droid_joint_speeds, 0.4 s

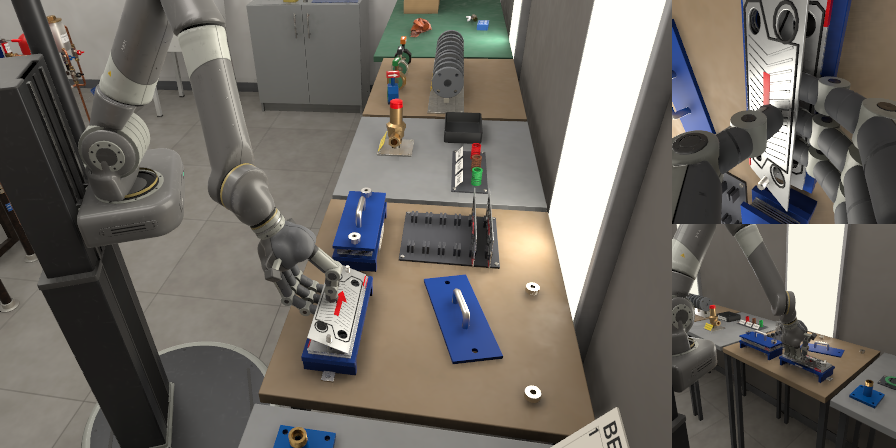R joints 9 26 -43 136 93 32 55, 429 -324 938, 46 -19 -87, -80 34 -49, 2, tips 0 -13 175, 30 12 179, 0 12 179, -30 13 178. Torso joints 784. Base. Camera 329 -1085 1647, 14 81 -58, 98 -21 -5

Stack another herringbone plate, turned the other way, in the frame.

[-0.04, 0.03, 0.00, -0.10, -0.38, -0.08, 0.46, 0.92, 0.000, -0.017, 0.001, 0.000, 0.016, 0.001, 0.000, 0.017, 0.001, 0.000, 0.019, 0.001, 0.000, 0.000, 0.000, 0.000]
